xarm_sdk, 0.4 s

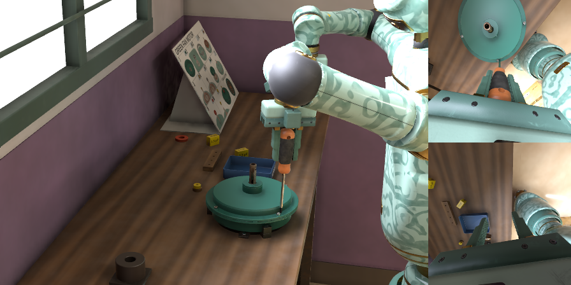R 380 -310 191, 0 0 -100, -99 -17 0, 52. L 382 111 197, 2 1 -100, -93 -37 -3, 31. Base. Camera 243 1558 801, 19 -91 -37, -98 -21 1
right.set_servo_cartesian([380.4, -310.4, 191.4, -179.9, 0.1, -80.3])
right.set_gripper_position(404)
left.set_servo_cartesian([382.0, 110.7, 197.3, -178.5, 0.0, -68.4])
left.set_gripper_position(243)
base.move(0.0, 0.0, 0.0)

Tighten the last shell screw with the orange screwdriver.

right.set_servo_cartesian([380.9, -310.3, 191.2, -179.9, 0.1, -80.3])
left.set_servo_cartesian([379.2, 112.8, 192.9, -179.2, 0.7, -93.3])
left.set_gripper_position(175)
base.move(-0.2, 0.0, 0.0)
